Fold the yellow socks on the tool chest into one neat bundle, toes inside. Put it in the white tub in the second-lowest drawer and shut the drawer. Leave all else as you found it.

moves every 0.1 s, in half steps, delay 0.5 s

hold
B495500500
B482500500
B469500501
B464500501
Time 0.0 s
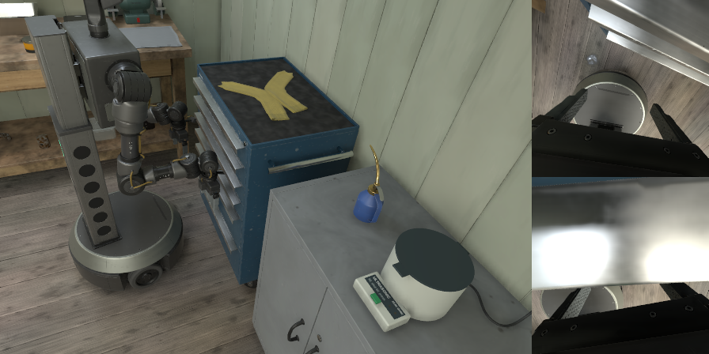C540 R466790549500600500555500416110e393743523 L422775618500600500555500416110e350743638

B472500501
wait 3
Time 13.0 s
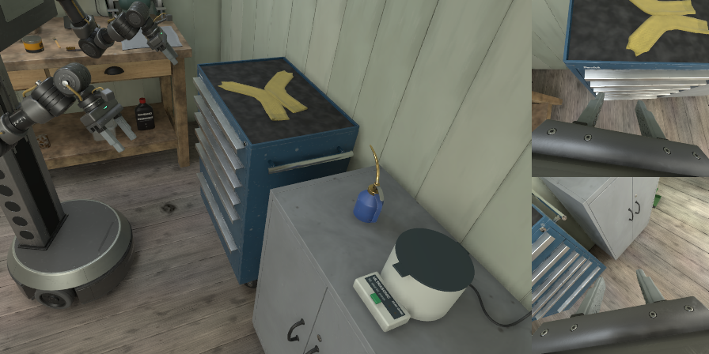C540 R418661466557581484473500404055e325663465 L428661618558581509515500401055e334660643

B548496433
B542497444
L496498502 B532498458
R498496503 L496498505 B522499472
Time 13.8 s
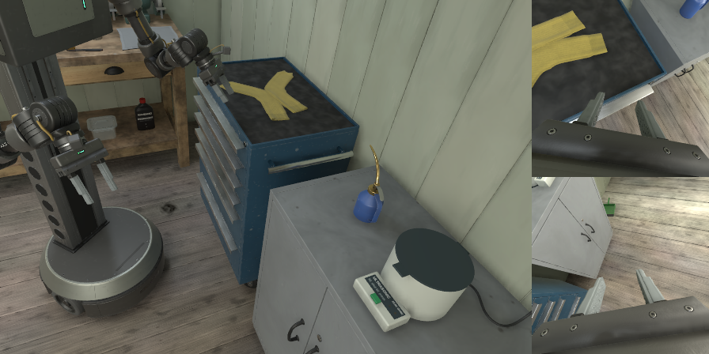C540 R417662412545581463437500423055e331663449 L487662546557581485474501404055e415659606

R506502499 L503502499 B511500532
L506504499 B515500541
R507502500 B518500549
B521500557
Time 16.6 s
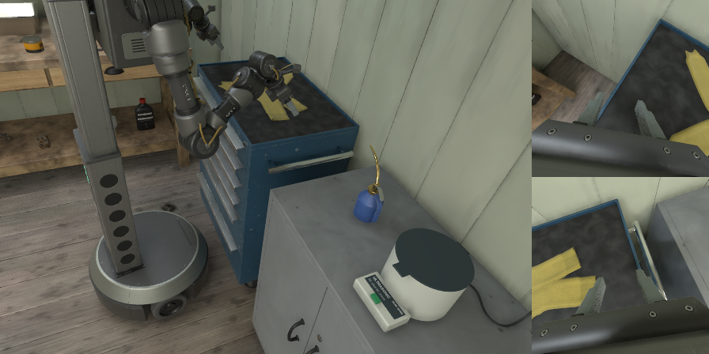C540 R542662541555581520535500406055e466663485 L461662670542581541570500429055e374659638

R500500502
hold
hold
hold
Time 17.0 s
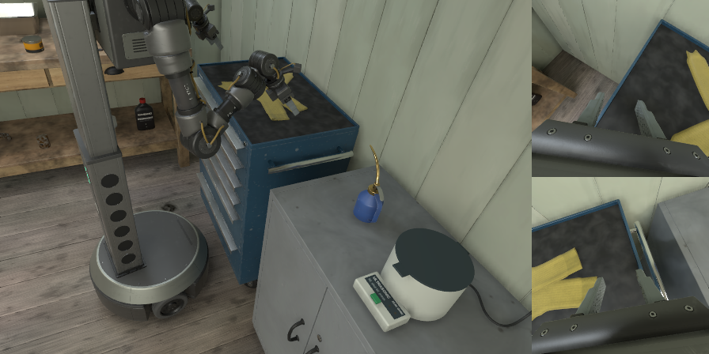C540 R542662541555581520534500406055e467663486 L461661670542581541570500428055e374660637

hold
hold
B500500500 E502500
E519496
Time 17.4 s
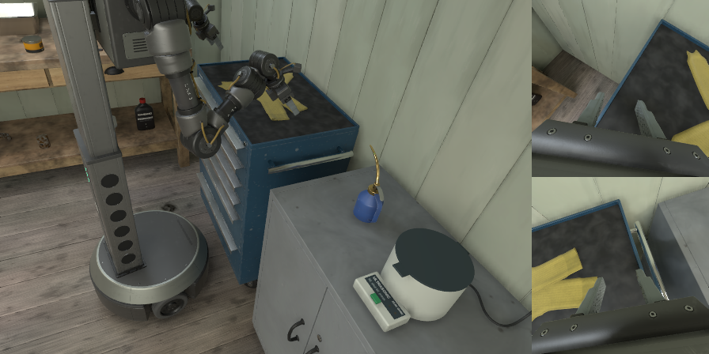C540 R542662542555581520534500406055e467663486 L461662670542581541570500428055e374660637

E548490
E578484
E595480
E591481
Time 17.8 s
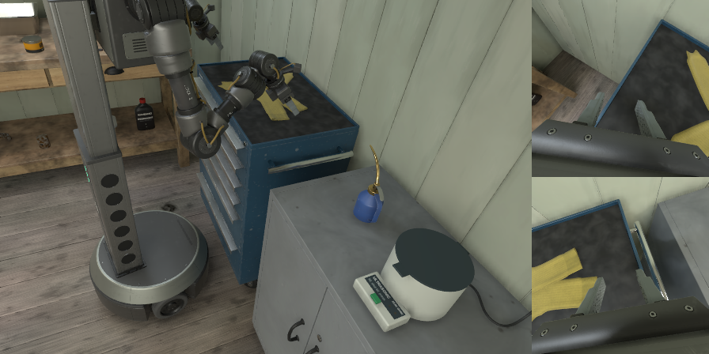C540 R542662541555581520534500406055e467663486 L461662670542581541570500428055e374660637

E565487
hold
hold
hold
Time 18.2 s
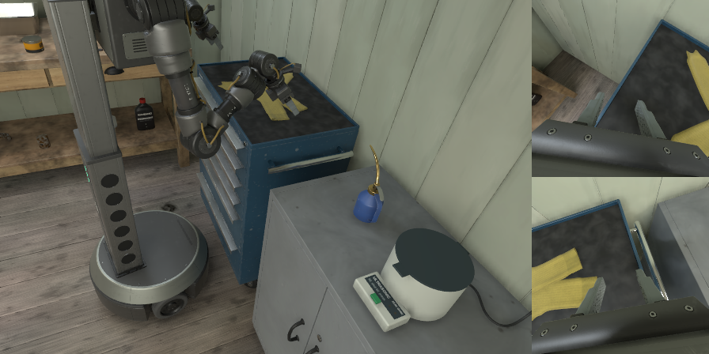C540 R542662541555581520534500406055e467663486 L461661670542581541570500428055e374660638

hold
hold
hold
R502502508 L515502498
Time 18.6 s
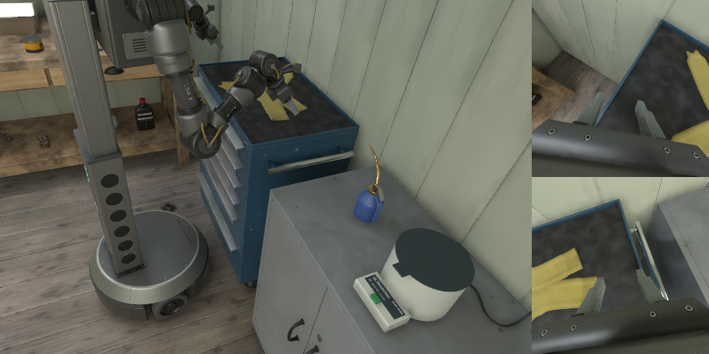C540 R542662541555581520534500406055e467663486 L461662670542581541570500428055e374660638

R504506517 L535504496501502498503
R509512534 L568510493505502496500
R513516546500498500497 L594516491506502494504
R517518556 L609518488506504494500
R515518559 L615518487504506493500
R513518558501498498495 L616516486504510493500
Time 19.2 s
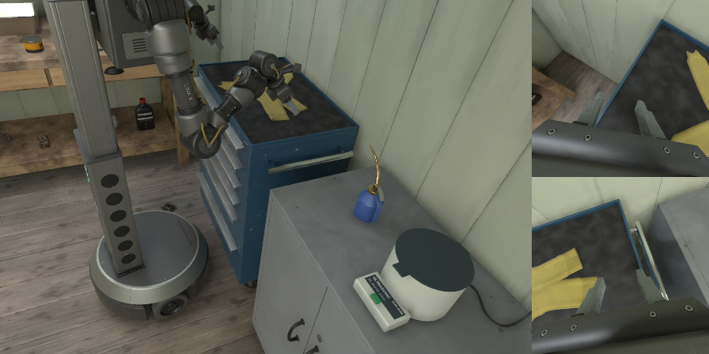C540 R542662542555581520534500406055e467663486 L462662670542581541570500428055e375660638

R513518558501498498497 L618516482504516493500
R514518556 L616516481502524497500
R515516555 L613516482501530498503
R513516551502498501500 L605516484500536500500
